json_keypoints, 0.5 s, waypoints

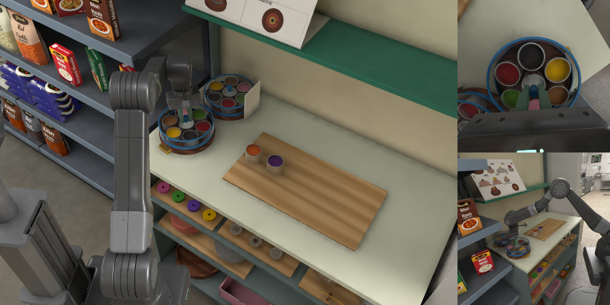R 66 647 81, 0 0 -100, -91 -40 0, 17. Base. Camera 361 -458 1200, -8 65 -75, 99 12 0
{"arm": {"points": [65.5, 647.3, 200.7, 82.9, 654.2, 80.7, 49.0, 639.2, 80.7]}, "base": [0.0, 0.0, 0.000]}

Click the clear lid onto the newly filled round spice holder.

{"arm": {"points": [64.9, 645.7, 174.3, 78.9, 651.3, 54.3, 51.5, 639.2, 54.3]}, "base": [-0.1, 0.0, 0.000]}
